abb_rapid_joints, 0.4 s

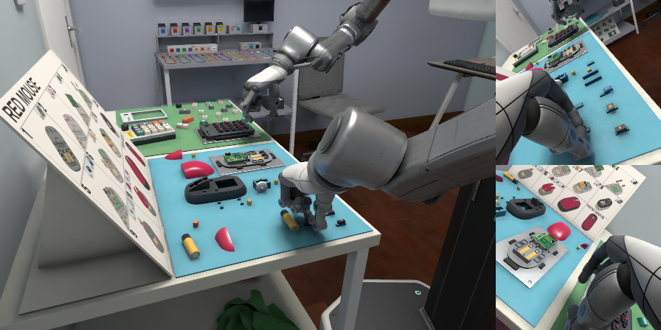R joints 10 53 -55 125 7 -46 47, 476 -173 58, 11 12 -99, 85 50 16, 21, tips 15 25 122, 17 77 124, 7 47 81, -11 43 72. L joints 38 71 -97 118 8 -9 46, 395 209 11, -5 -13 -99, -45 89 -9, 0, tips 18 -43 123, 19 -59 124, 7 -47 79, -11 -44 71. Torso joints 846. Base. Camera 495 720 363, 1 -90 -44, -100 -1 0
T_ROB_R: MoveAbsJ [10.5,52.8,-54.5,125.4,7.4,-46.2,47.0], vmax, fine, tool0;
T_ROB_R: g_MoveTo 20.8;
T_ROB_R: Set_thumb [15.5,24.8,122.1];
T_ROB_R: Set_index [17.4,76.6,123.7];
T_ROB_R: Set_middle [6.7,47.1,80.7];
T_ROB_R: Set_ring [-10.8,43.3,71.8];
T_ROB_L: MoveAbsJ [37.8,70.5,-96.8,118.2,7.5,-8.8,45.7], vmax, fine, tool0;
T_ROB_L: g_MoveTo 0.0;
T_ROB_L: Set_thumb [18.3,-42.7,122.5];
T_ROB_L: Set_index [19.5,-58.5,123.7];
T_ROB_L: Set_middle [6.7,-46.7,79.5];
T_ROB_L: Set_ring [-10.6,-43.7,70.5];
Set_torso [846.0];
Set_base [0.0,0.0,0.0];

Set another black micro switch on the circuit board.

T_ROB_R: g_MoveTo 20.5;
T_ROB_R: Set_thumb [15.6,24.8,122.0];
T_ROB_R: Set_index [17.1,76.5,124.2];
T_ROB_R: Set_middle [6.7,47.0,81.1];
T_ROB_R: Set_ring [-11.6,43.3,71.4];
T_ROB_L: MoveAbsJ [38.0,70.5,-96.9,118.1,7.6,-8.7,45.7], vmax, fine, tool0;
T_ROB_L: Set_thumb [18.3,-46.6,121.6];
T_ROB_L: Set_index [19.6,-56.2,122.3];
T_ROB_L: Set_middle [6.7,-46.7,75.3];
T_ROB_L: Set_ring [-10.6,-43.7,66.9];
